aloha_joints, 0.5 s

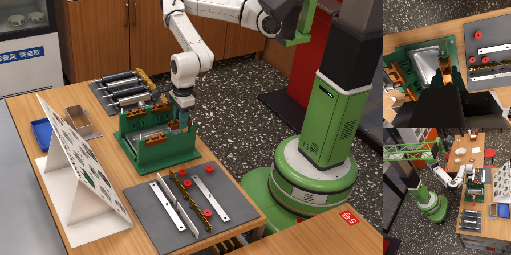R joints 52 92 -107 139 78 -78 -93, 700 46 972, 0 0 -100, -1 100 0, 25. Torso joints 472. Base. Camera 1322 1177 1953, -40 -68 -61, -88 46 6
[0.908, 1.602, -1.862, 2.426, 1.367, -1.358, -1.615, 0.27, 0.472, 0.000, 0.000, 0.000]

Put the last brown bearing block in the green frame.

[0.906, 1.596, -1.871, 2.422, 1.357, -1.355, -1.625, 0.00, 0.472, 0.000, 0.000, 0.000]
